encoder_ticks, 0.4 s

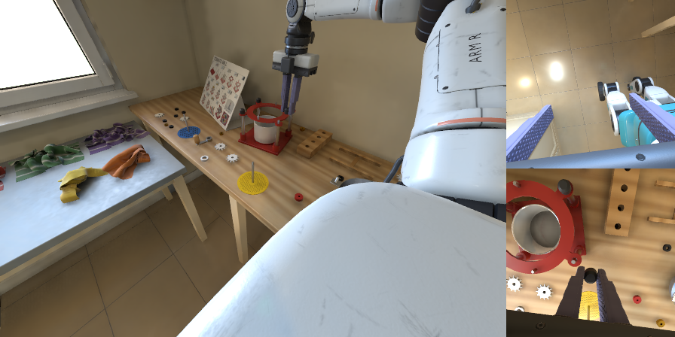R joints -26 128 11 68 128 -86 80, 445 -558 212, 0 -1 -100, -100 1 0, 21. L joints 3 125 39 123 -37 99 -131, 259 270 308, 0 0 -100, 0 -100 0, 128. Torso joints 392. Base. Head -46 43. Camera 130 -60 466, 51 -52 -68, -72 -70 0
1753,3503,2168,2824,3509,1071,2957,21,2079,3476,2495,3447,1624,3169,563,128,392,0,0,2048,1528,2537

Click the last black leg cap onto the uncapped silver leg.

1762,3498,2166,2832,3507,1072,2960,0,2084,3472,2495,3450,1624,3171,564,128,392,38,0,2050,1529,2537
